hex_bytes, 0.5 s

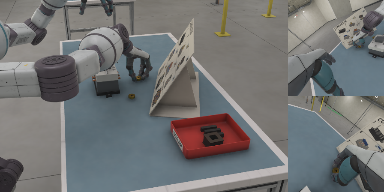R -29 656 1364, 0 100 1, 84 0 54, 18, tips 21 38 153, 34 75 155, 9 78 154. L -247 436 1653, 0 100 0, -99 0 15, 119, tips 21 14 152, 30 -130 154, 6 -130 154. Base. Camera 676, 0 49 87, 100 0 0

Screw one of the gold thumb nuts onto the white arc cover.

7EF7C56778018027E4F928008008008018027F4800800800800800800800800800000800800800800800800800800800800800800
